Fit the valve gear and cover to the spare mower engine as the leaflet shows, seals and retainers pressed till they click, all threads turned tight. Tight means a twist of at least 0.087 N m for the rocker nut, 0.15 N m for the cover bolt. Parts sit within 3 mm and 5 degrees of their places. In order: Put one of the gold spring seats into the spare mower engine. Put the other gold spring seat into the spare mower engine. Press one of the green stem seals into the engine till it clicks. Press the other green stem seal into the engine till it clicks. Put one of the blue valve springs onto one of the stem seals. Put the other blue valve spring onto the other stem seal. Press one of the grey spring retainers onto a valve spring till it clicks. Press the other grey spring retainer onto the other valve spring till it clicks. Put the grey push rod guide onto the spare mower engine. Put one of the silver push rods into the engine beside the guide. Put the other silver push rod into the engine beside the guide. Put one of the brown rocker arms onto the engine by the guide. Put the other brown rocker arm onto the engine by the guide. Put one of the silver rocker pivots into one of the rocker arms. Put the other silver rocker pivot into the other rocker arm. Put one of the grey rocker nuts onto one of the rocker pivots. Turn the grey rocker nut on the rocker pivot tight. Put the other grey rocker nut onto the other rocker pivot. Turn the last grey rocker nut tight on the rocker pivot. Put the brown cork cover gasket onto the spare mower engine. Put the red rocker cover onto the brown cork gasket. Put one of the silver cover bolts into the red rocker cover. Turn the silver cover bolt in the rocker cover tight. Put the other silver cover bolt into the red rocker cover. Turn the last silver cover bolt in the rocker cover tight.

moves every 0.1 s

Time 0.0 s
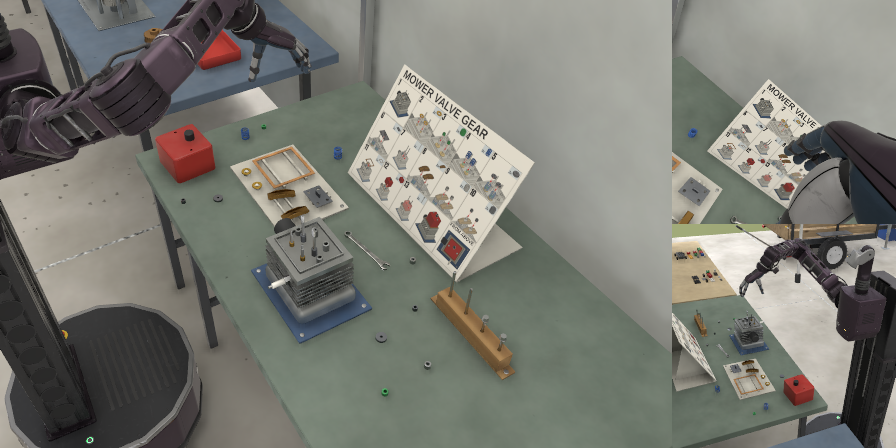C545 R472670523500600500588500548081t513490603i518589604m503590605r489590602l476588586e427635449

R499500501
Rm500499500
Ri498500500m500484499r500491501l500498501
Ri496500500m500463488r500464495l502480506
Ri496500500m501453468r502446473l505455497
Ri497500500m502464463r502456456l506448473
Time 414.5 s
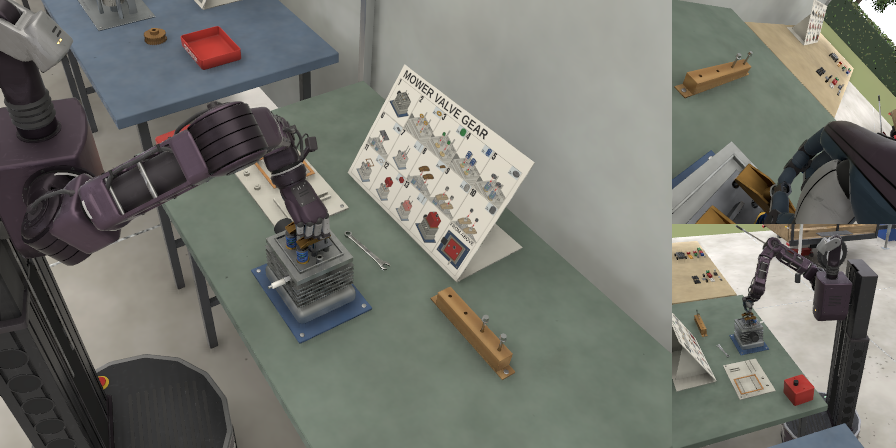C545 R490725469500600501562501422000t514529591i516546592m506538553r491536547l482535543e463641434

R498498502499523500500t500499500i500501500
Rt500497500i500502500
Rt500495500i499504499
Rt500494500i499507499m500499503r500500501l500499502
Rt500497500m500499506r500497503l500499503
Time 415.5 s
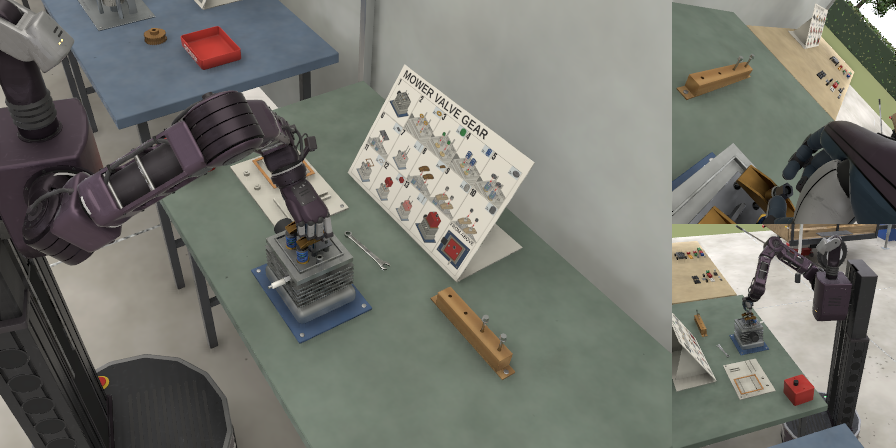C545 R491725469501600500571500429009t514525591i515555591m506536561r491534554l482533549e461639436

R499499500499441500500l500500501
R499500501499440500500r500500501l500500501e504511442
R499500502500439500500e509533423
R500500501501440500500e507550417
R501500500500441500500e499554424
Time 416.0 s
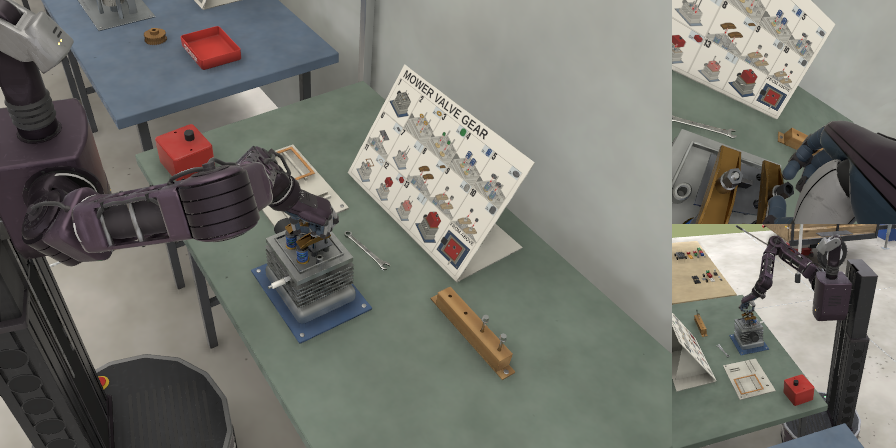C545 R491724470500600500597500523009t515525591i515555591m506536562r491534556l482533550e463647407

R501500501500443500500e493546440
R501500501500446500500
R500500502500450500500
R500499502501455500500e495508488
R501499502501458500500e501521491
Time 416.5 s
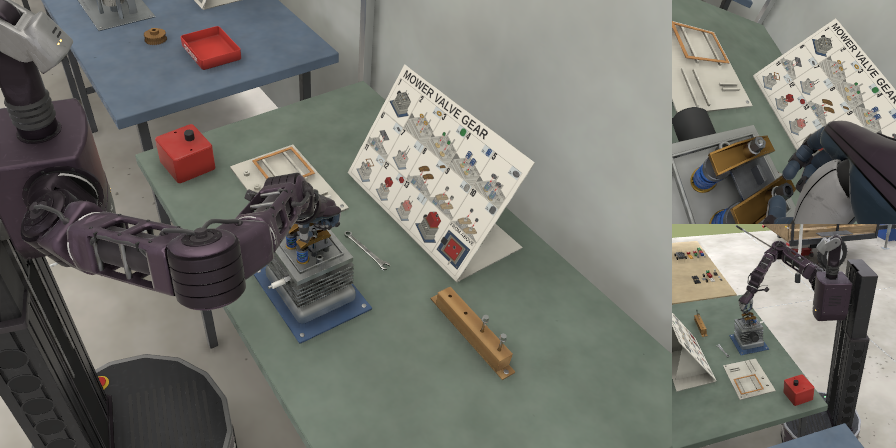C545 R491724470500600499546501589009t515525591i515555591m506536562r491534556l482533550e460659390

R501499501500458500500
R500500501500453500500
R498500502500449500500
R497500503500445500500
R498499503500446500500
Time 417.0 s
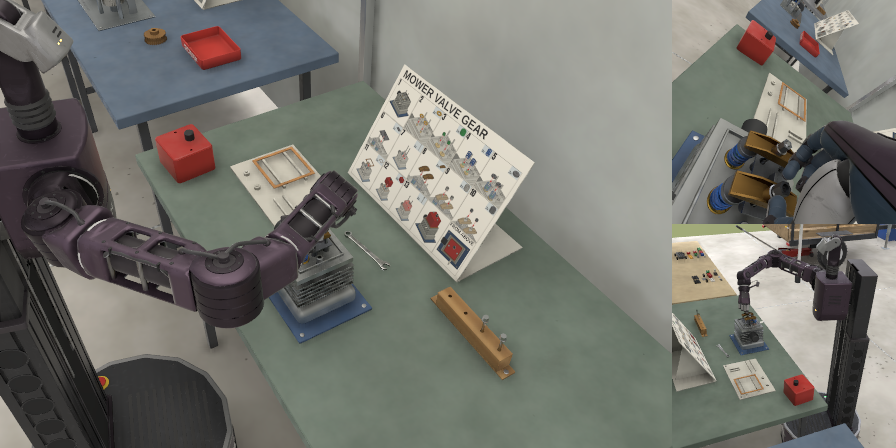C545 R491724470501600499466501594009t515525591i515555591m506536562r491534556l482533550e465671393

R498499502501462501500
R498500501500483500500
R498500500500496500500
hold
hold
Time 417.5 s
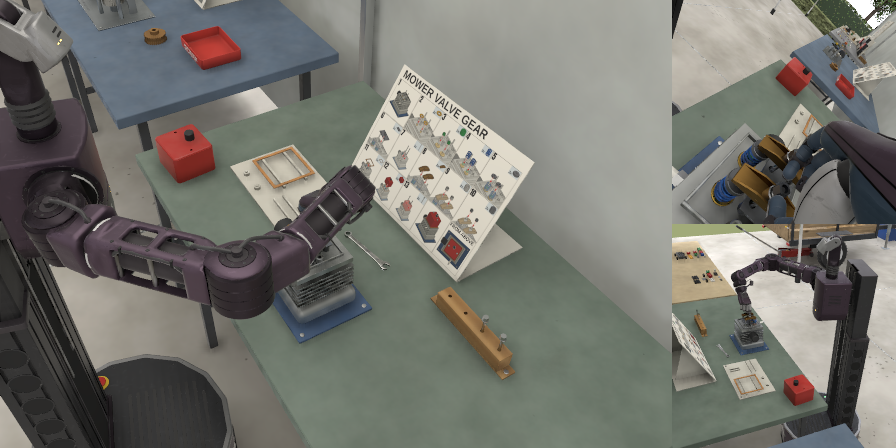C545 R491724471500600501444499583009t515525591i515555591m506536562r491534556l482533550e468675399

hold
hold
R499498500499499499500
R499497499t500504500i500496501
hold
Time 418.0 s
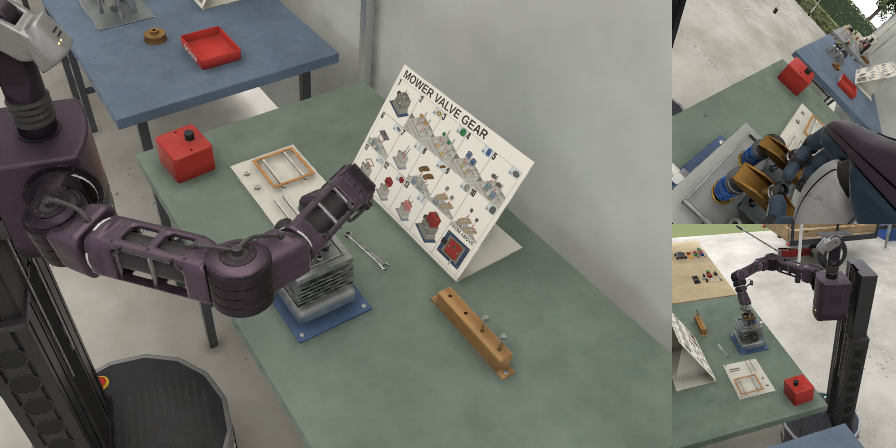C545 R491724470501600500444500583008t515525591i515554591m506536562r491534556l482533550e468674400

Ri500495500
Ri501494500
Rt500497500i501495500
Ri501495500
Rt500501498i500498498
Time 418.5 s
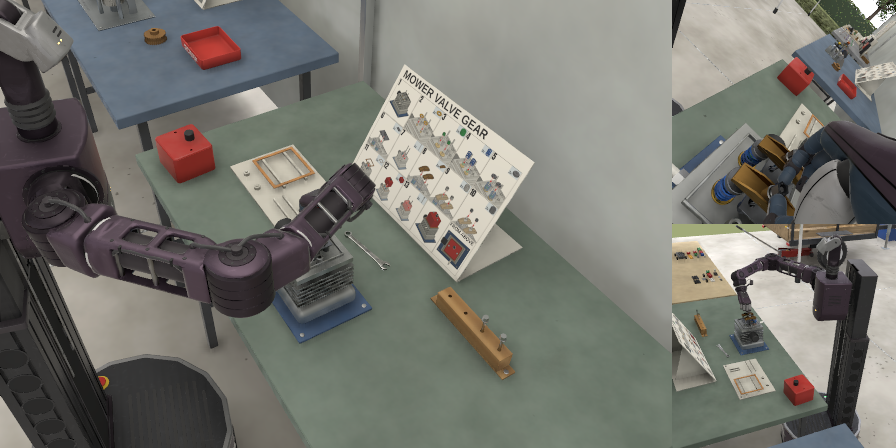C545 R491724470501600500444500583004t514526591i516547593m506536562r491534556l482533550e468674400

Rt501506497i501496496m500500498r500500498l500500498
Rt501509496i501493495m500500497l501500498
Rr500500497
R499499500500503500500t501507497i502492496m500500497l501500498e498495497
R499499500499522500500m500500497r500500498e492491485
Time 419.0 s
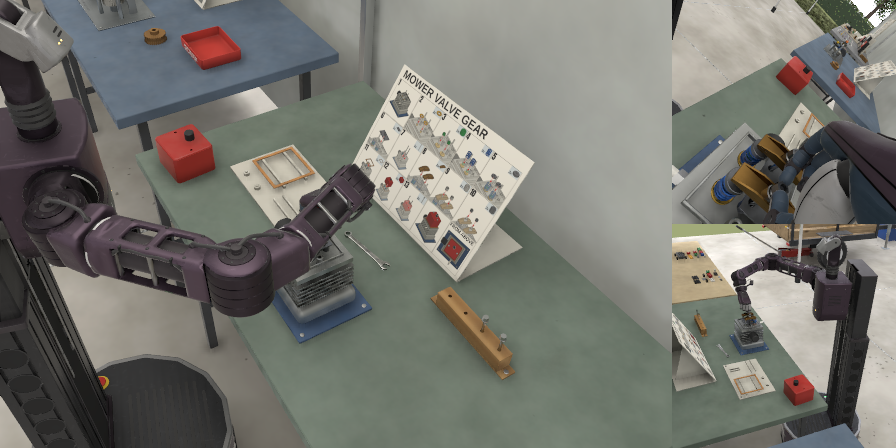C545 R491724470501600500445500583001t515529590i516547591m506536559r492534553l482533548e468674399

R500500500499544500500r500500498l500500498
R499500499500554499500m500500497r500500498l500500498
R499499499501553499500e483474479
R499499499501550499500i499492495m500500498r500500498l500501498
R498499500501545499500e489464498
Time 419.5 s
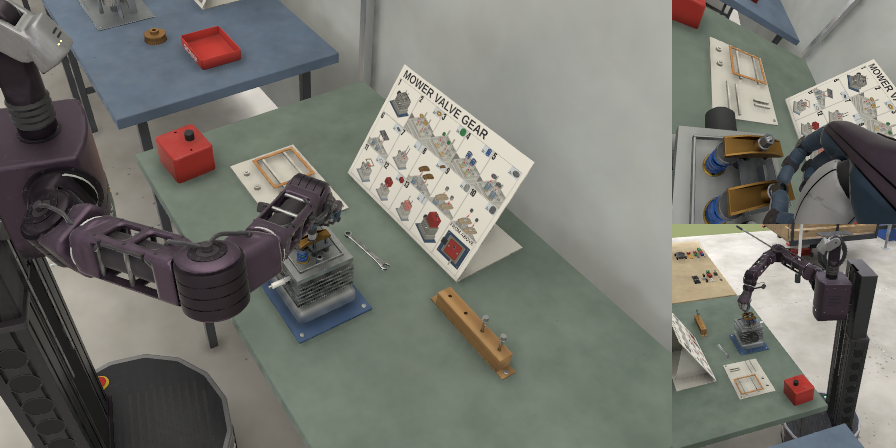C545 R491724470501600498528501596000t515529590i516547591m506536555r492533550l482534545e461664389

R498499500501541500500m500501498r500501498l500501498
R498499500501542500500
R498499500501545500500e503492511
R498499500501549499500
R498499500500554499500r500501499l500501499
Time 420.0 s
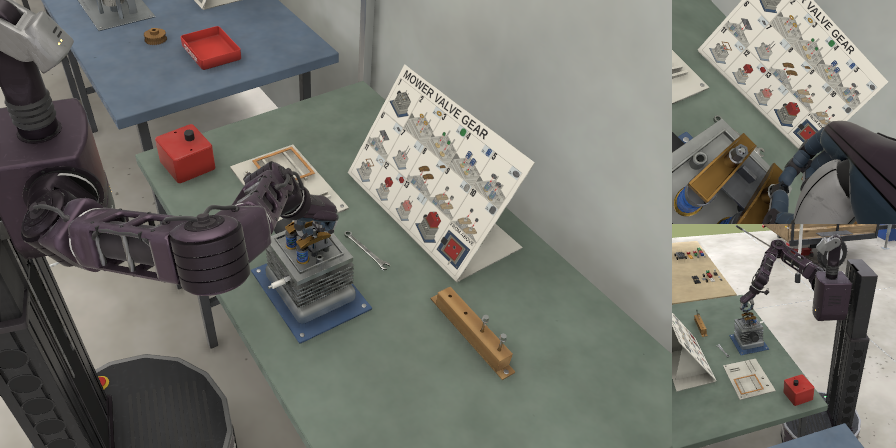C545 R491724469500600500586500551001t515529590i515547591m506537553r492534548l482534543e461656393

R498499500500558499500e515491541
R498499501500560499500e512476557
R497499501500561499500e504462570
R497499501499561499500e494457578
R498499501499561499500e486462578
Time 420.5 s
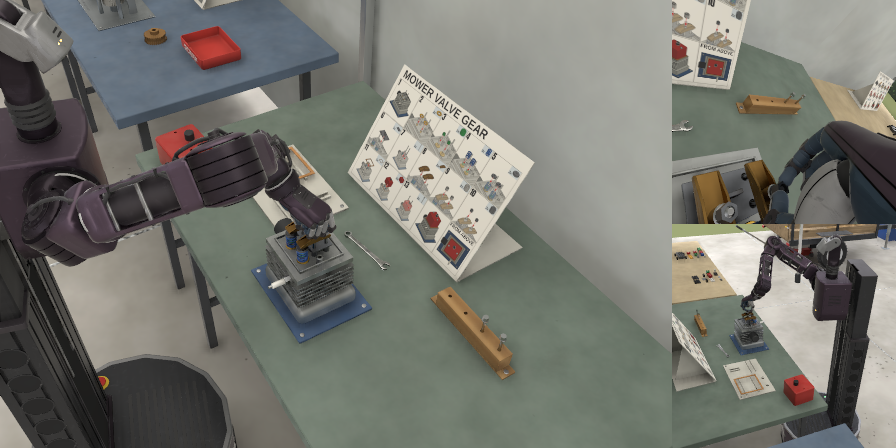C545 R490724469500600500589500454002t515529590i515547591m506537553r492535547l482535542e464644420

R498498501499561499500e488480565
R498498501500556499500t500505498i501494497r500501500e493494549
R499499502500536500500t500502499i500498499r500501500
Rt500499500i500501500r500499500
R499499501t501497500i500504500r500499500
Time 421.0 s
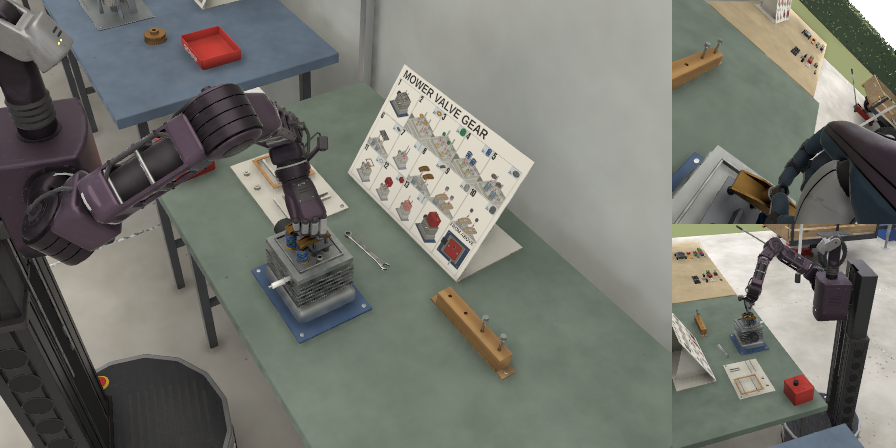C545 R490724469501600500545499411003t514527590i515548592m506537553r492535547l482535542e461639440

Rt501495501i499505500
hold
Rt500499500i499504500m500500501r500500501l500500501
Rm500499505r500498502l500499503
R499500501500495500500m500498506r500499505l501497504
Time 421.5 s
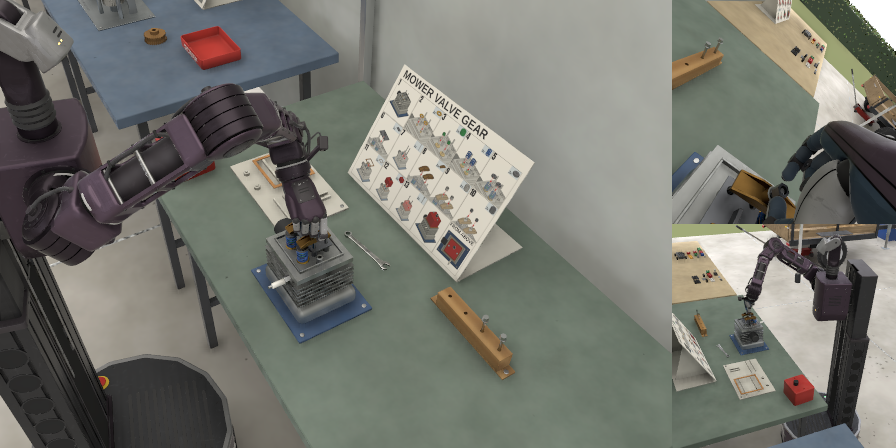C545 R490724469501600500545499411009t514524590i515554592m506537556r492534549l481535544e461639440

R499500500500476500500m500499506r500499504l500499503
R500499500500455500500m500500505e494488478
R499499500499442500500r500500502l500500501
R499499501499439500500l500500502e502503447
R499500501500439501500r500500503l501499503e510525427
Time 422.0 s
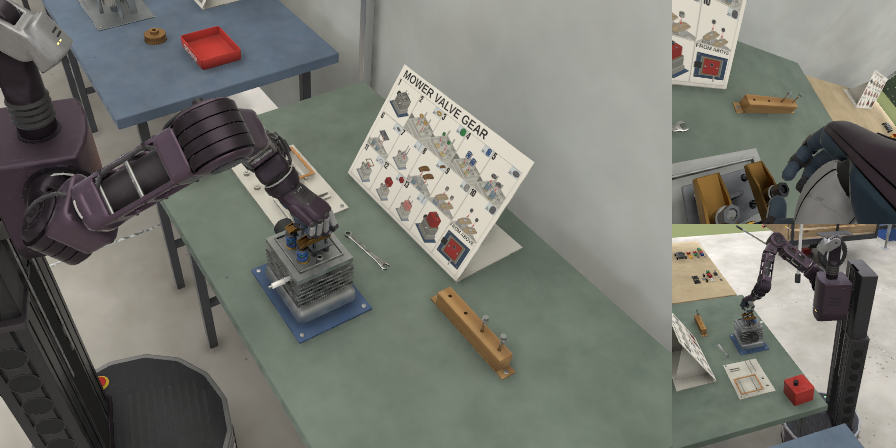C545 R490724469500600499596499470009t514524590i515554592m506536562r492533553l482533548e460636428

R500500501500440501500e511543417
R501500501500440500500e505553418
R501500501500441500500l500500501e497552430
R500500501500443500500
R500500500500447500500
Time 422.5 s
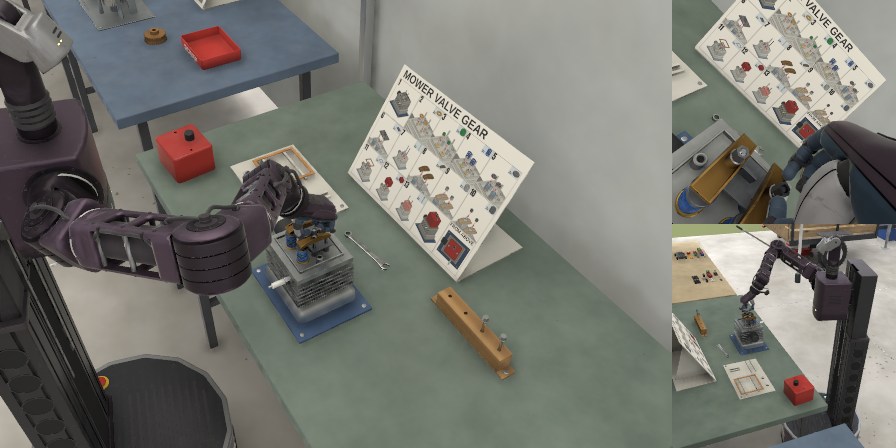C545 R491724469500600498583501556009t514524590i515554592m506536562r492533555l482533550e461656394

R500500501500452500500
R501499502501456501500e497511489
R501499502501459501500e503524492
R500500501500457501500
R499500501500454500500
